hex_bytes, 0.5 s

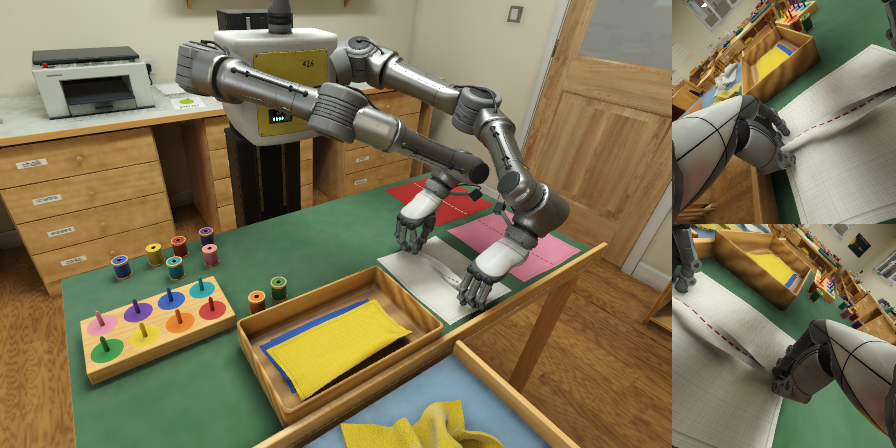R 219 584 792, 0 100 0, -84 0 -54, 8, tips 15 29 134, 25 50 134, 7 57 136, -11 54 132. L 329 584 617, 0 100 0, 84 0 54, 20, tips 16 -35 135, 25 -81 135, 7 -61 136, -11 -59 131. Base. Camera 1360, 2 55 84, 100 -4 0

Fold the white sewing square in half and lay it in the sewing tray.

7FA80480D800800800FFF841A367097A06EB75A7F17777A68008008008008047FE800800800FEB8087C97FB8008008007FB8447FD800828802800800800
